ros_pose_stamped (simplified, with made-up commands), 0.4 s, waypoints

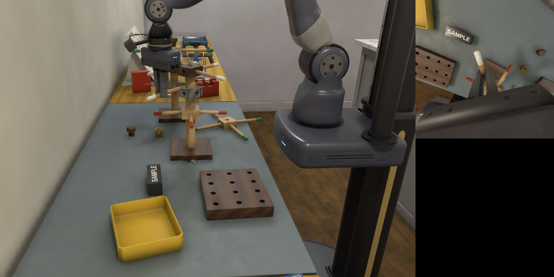R 517 13 1024, 1 0 -100, 70 -71 0, 9. Base. Camera 462 1009 1323, -7 -91 -40, -100 7 1
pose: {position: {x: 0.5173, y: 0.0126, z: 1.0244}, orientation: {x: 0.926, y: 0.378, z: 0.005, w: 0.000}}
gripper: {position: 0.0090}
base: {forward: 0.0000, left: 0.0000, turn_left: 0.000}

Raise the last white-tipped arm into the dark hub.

pose: {position: {x: 0.5096, y: 0.0065, z: 1.0708}, orientation: {x: 0.923, y: 0.384, z: 0.016, w: -0.006}}
gripper: {position: 0.0000}
